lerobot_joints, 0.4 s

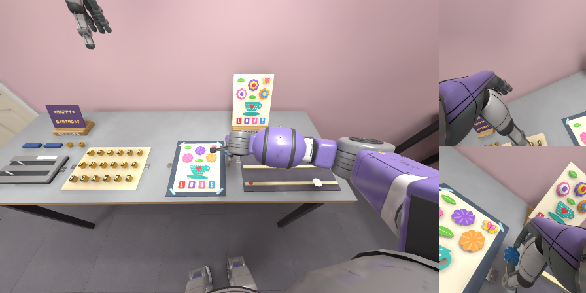R joints 57 40 -79 103 18 -73 83, 462 -135 54, 0 0 -100, 98 -19 0, 19, tips 17 22 107, 17 69 108, 6 43 67, -10 41 60. L joints 99 34 -49 85 58 -103 36, 553 182 491, 0 0 -100, -100 0 0, 96, tips 15 12 123, 21 -106 124, 4 -106 125, -13 -107 122. Torso joints 532. Base. Head -11 52. Camera 87 -15 596, 61 -12 -78, -20 -98 0
{"right_j1.pos": 57.3, "right_j2.pos": 39.6, "right_j3.pos": -79.3, "right_j4.pos": 102.8, "right_j5.pos": 18.1, "right_j6.pos": -73.1, "right_j7.pos": 82.6, "right_grip.pos": 20, "right_thumb_x.pos": 16.7, "right_thumb_y.pos": 21.8, "right_thumb_z.pos": 106.7, "right_index_x.pos": 16.9, "right_index_y.pos": 69.2, "right_index_z.pos": 108.1, "right_middle_x.pos": 6.4, "right_middle_y.pos": 43.4, "right_middle_z.pos": 67.5, "right_ring_x.pos": -10.0, "right_ring_y.pos": 41.3, "right_ring_z.pos": 60.0, "left_j1.pos": 99.4, "left_j2.pos": 33.5, "left_j3.pos": -49.4, "left_j4.pos": 84.7, "left_j5.pos": 57.7, "left_j6.pos": -102.9, "left_j7.pos": 36.5, "left_grip.pos": 100, "left_thumb_x.pos": 15.1, "left_thumb_y.pos": 12.0, "left_thumb_z.pos": 123.1, "left_index_x.pos": 21.1, "left_index_y.pos": -105.7, "left_index_z.pos": 124.2, "left_middle_x.pos": 4.0, "left_middle_y.pos": -106.2, "left_middle_z.pos": 125.3, "left_ring_x.pos": -12.5, "left_ring_y.pos": -106.9, "left_ring_z.pos": 121.5, "t1.pos": 532.2, "forward.pos": 0.0, "left.pos": 0.0, "turn_left.pos": 0.0, "pan.pos": -11.4, "tilt.pos": 51.5}

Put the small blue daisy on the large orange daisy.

{"right_j1.pos": 57.7, "right_j2.pos": 25.8, "right_j3.pos": -80.0, "right_j4.pos": 90.2, "right_j5.pos": 15.7, "right_j6.pos": -73.9, "right_j7.pos": 83.1, "right_grip.pos": 17, "right_thumb_x.pos": 16.5, "right_thumb_y.pos": 23.2, "right_thumb_z.pos": 105.4, "right_index_x.pos": 17.2, "right_index_y.pos": 65.7, "right_index_z.pos": 106.7, "right_middle_x.pos": 6.4, "right_middle_y.pos": 43.4, "right_middle_z.pos": 67.4, "right_ring_x.pos": -9.9, "right_ring_y.pos": 40.8, "right_ring_z.pos": 60.2, "left_j1.pos": 99.5, "left_j2.pos": 33.5, "left_j3.pos": -49.3, "left_j4.pos": 84.7, "left_j5.pos": 57.8, "left_j6.pos": -102.9, "left_j7.pos": 36.5, "left_grip.pos": 100, "left_thumb_x.pos": 15.1, "left_thumb_y.pos": 12.0, "left_thumb_z.pos": 123.1, "left_index_x.pos": 21.1, "left_index_y.pos": -105.7, "left_index_z.pos": 124.2, "left_middle_x.pos": 4.0, "left_middle_y.pos": -106.2, "left_middle_z.pos": 125.3, "left_ring_x.pos": -12.5, "left_ring_y.pos": -106.9, "left_ring_z.pos": 121.5, "t1.pos": 532.3, "forward.pos": 0.0, "left.pos": 0.0, "turn_left.pos": 0.0, "pan.pos": -11.3, "tilt.pos": 51.5}
